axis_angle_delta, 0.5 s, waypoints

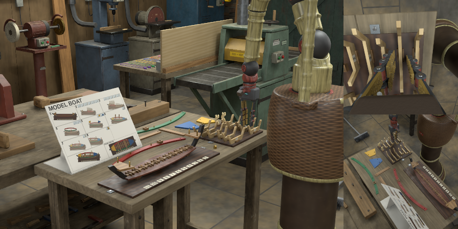R 422 -147 49, 0 0 -100, -100 -2 0, 26. Camera -837 1945 828, 62 -73 -29, -77 -64 0

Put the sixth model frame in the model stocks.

position: 0.0 0.0 -1.9; rotation: -0.22 0.97 0.10 0.7
